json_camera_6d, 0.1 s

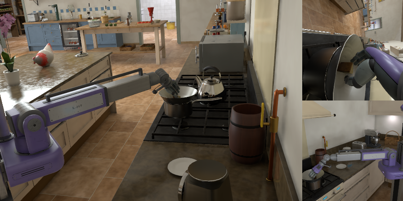R 150 -26 1844, 63 68 38, -18 -35 92, 47, tips 15 17 122, 21 79 123, 4 79 123, -13 79 120, -27 81 107. Camera 1661, -7 -94 -35
{"arm": {"position": [0.150, -0.026, 1.844], "rotation": [-0.759, 0.643, 0.101, -0.176, -0.352, 0.919], "gripper": 0.047, "thumb": [0.015, 0.017, 0.122], "index": [0.021, 0.079, 0.123], "middle": [0.004, 0.079, 0.123], "ring": [-0.013, 0.079, 0.120], "little": [-0.027, 0.081, 0.107]}}

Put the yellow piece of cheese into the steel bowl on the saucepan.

{"arm": {"position": [0.132, -0.058, 1.829], "rotation": [-0.759, 0.643, 0.101, -0.176, -0.352, 0.919], "gripper": 0.048, "thumb": [0.015, 0.016, 0.122], "index": [0.021, 0.079, 0.123], "middle": [0.004, 0.079, 0.123], "ring": [-0.012, 0.080, 0.120], "little": [-0.027, 0.082, 0.106]}}
